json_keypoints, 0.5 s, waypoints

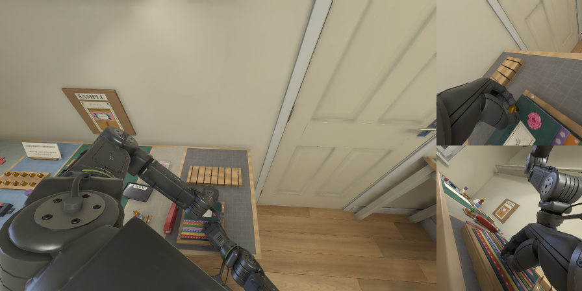R 271 204 39, 17 63 -76, 20 73 65, 0, tips 10 35 102, 19 39 104, 3 41 106, -11 40 102, -23 40 92. L 376 235 53, 0 0 -100, -97 -25 0, 13, tips 14 -26 104, 20 -52 105, 5 -51 104, -8 -34 53, -18 -33 48. Base. Head 33 46. Camera 120 44 740, 58 38 -72, 54 -84 0
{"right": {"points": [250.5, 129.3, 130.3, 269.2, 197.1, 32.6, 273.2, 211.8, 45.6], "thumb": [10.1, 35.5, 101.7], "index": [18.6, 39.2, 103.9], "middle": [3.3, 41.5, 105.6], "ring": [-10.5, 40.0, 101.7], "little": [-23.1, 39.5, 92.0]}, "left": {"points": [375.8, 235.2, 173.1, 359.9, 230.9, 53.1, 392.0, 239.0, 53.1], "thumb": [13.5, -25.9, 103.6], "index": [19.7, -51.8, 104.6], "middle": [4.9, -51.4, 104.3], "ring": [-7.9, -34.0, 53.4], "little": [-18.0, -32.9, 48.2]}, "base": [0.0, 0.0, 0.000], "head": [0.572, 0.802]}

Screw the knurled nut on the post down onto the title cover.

{"right": {"points": [250.8, 130.3, 128.7, 269.3, 197.8, 30.7, 273.4, 212.5, 43.6], "thumb": [9.9, 35.0, 101.9], "index": [18.1, 37.4, 103.1], "middle": [3.0, 38.6, 103.9], "ring": [-10.5, 40.0, 101.8]}, "left": {"points": [375.4, 235.0, 172.2, 371.2, 243.5, 52.1, 380.9, 226.0, 52.2], "thumb": [14.6, -48.2, 94.9], "index": [18.2, -42.1, 101.2], "middle": [5.1, -41.8, 100.1], "ring": [-7.9, -33.5, 51.9], "little": [-17.5, -33.0, 46.6]}}
